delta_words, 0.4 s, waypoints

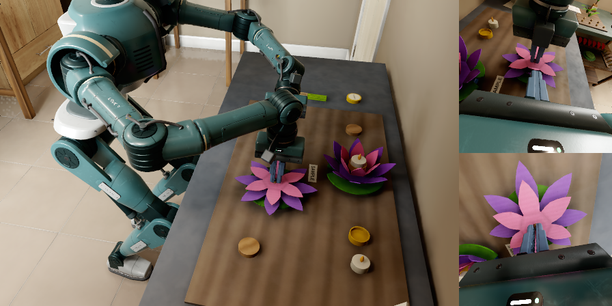R 113 671 696, -2 100 0, -98 -2 21, 5. L 130 622 790, -17 50 -85, -98 0 20, 0. Base. Camera 1472, 0 65 76, 100 1 0

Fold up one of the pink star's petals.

R up 1 open 19 L left 2 down 1 near 13 tipaway 0 B500500500
